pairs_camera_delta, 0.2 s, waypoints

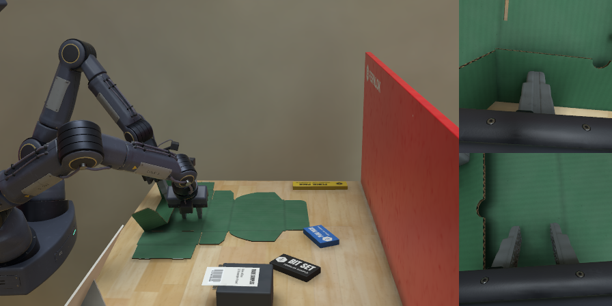R -111 181 1597, 7 60 80, 100 -2 -8, 35. L -193 138 1704, 38 89 24, -6 28 -96, 0. Base. Camera 649, -4 -96 -29

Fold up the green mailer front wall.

R: position x=-3 y=+12 z=+3 rotation rx=-1.1 ry=-0.6 rz=+0.4 grip=+1 | L: position x=+0 y=+3 z=+8 rotation rx=+0.5 ry=-0.5 rz=-0.1 | base forward=+0 left=+0 turn_left=+0.0
